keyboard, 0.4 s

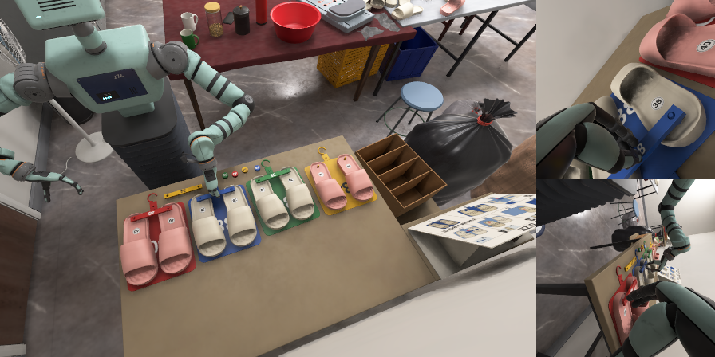R -711 789 388, 18 84 -51, 94 0 33, 81, tips 12 -13 102, 18 92 103, 4 92 104. L -203 861 440, 4 100 1, -32 0 95, 4, tips 13 -30 105, 18 -46 106, 4 -48 106. Base. Camera 1715, 0 86 50, 100 0 0

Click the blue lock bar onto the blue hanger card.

R> a1 w1 L> a1 f16 x4 thumb 0 -4 -2 index -1 4 -1 middle 0 2 -1
